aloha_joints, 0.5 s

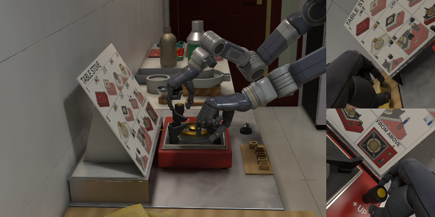R joints 0 48 -47 81 13 -84 35, 562 35 113, 1 -1 -100, 97 23 1, 25, tips 15 19 124, 15 74 126, 7 43 74, -10 41 65, -22 39 59. L joints 89 102 -122 117 -10 -31 101, 477 400 163, 43 21 -88, -90 4 -43, 9, tips 15 -30 125, 15 -64 126, 7 -44 74, -10 -40 66, -22 -39 59. Torso joints 554. Base. Camera 486 1432 605, 9 -94 -34, -100 -8 -3
[1.559, 1.780, -2.137, 2.047, -0.172, -0.540, 1.758, 0.10, 0.015, -0.030, 0.125, 0.015, -0.064, 0.126, 0.007, -0.044, 0.074, -0.010, -0.040, 0.066, -0.022, -0.039, 0.059, -0.003, 0.842, -0.819, 1.419, 0.229, -1.459, 0.613, 0.26, 0.015, 0.019, 0.124, 0.015, 0.074, 0.126, 0.007, 0.043, 0.074, -0.010, 0.041, 0.065, -0.022, 0.039, 0.059, 0.554, 0.000, 0.000, 0.000]

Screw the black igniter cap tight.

[1.560, 1.779, -2.137, 2.045, -0.173, -0.538, 1.758, 0.10, 0.015, -0.029, 0.125, 0.015, -0.064, 0.126, 0.006, -0.044, 0.074, -0.010, -0.040, 0.066, -0.021, -0.039, 0.059, 0.111, 0.966, -0.765, 1.154, 1.011, -1.351, -0.597, 0.26, 0.014, 0.019, 0.124, 0.015, 0.074, 0.126, 0.007, 0.043, 0.074, -0.010, 0.040, 0.066, -0.021, 0.040, 0.059, 0.554, 0.000, 0.000, 0.000]
